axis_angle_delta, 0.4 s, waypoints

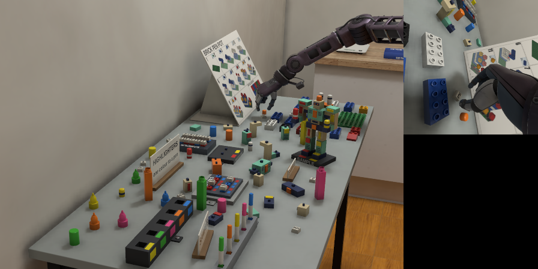R 492 -556 820, 6 -29 -96, 98 19 0, 18, tips 13 18 105, 12 61 106, 5 37 62, -9 33 56, -18 33 50. Base. Camera 1082 1559 1519, -16 -93 -35, -99 16 1

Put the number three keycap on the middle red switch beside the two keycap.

position: -0.1 -0.3 -2.8; rotation: 0.29 0.96 0.03 0.5; gripper: 1.7; thumb: 0.0 0.0 0.0; index: 0.0 0.0 0.0; middle: 0.0 0.0 0.0; ring: 0.0 0.0 0.0; little: 0.0 0.0 0.0
base: 0.0 0.0 0.0
